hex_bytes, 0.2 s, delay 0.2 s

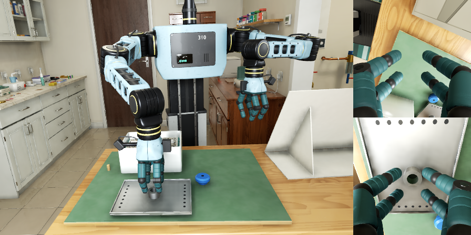R -78 356 575, 0 100 0, 4 0 100, 27, tips 18 -22 131, 19 22 131, -19 22 131, -19 -22 131. L 251 257 828, -1 100 -1, 39 -1 -92, 28, tips 18 22 131, 19 -23 131, -19 -22 131, -19 22 131. Base. Camera 416, -1 29 96, 100 4 0

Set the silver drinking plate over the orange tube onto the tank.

7F87FE841800800800D3480081A7F38007CE7ED8007CE7EC8008397ED800800800800800800BFC800800800800800800800800800800800800800800800
